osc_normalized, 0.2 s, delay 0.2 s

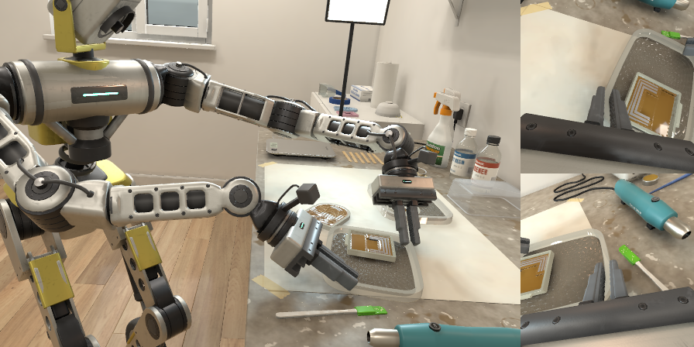R 672 126 24, 75 44 -50, 50 -86 0, 9. L 672 329 23, 52 -47 -71, -67 -74 0, 10. Camera 948 -367 381, -66 67 -34, 70 71 6

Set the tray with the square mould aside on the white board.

[0.002, 0.000, 0.100, 0.000, 0.000, 0.000, 1.00, 0.002, -0.003, 0.100, 0.000, 0.000, 0.000, 1.00]
